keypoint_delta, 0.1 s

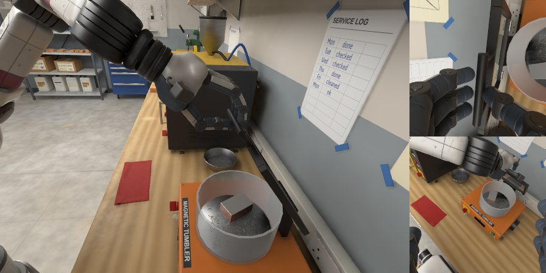R -264 -33 166, 55 61 56, 79 -17 -59, 126, tips 0 -75 145, 23 74 147, 0 74 147, -23 74 147. L 55 153 332, 81 59 9, -58 81 -7, 9, tips 0 15 145, 23 -13 146, 0 -13 146, -23 -13 146. Camera 575, 2 51 86, 100 -4 0

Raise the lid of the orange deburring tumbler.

R500500500 L538481505510492499511482499t500500499i500500500m500500500r500500500
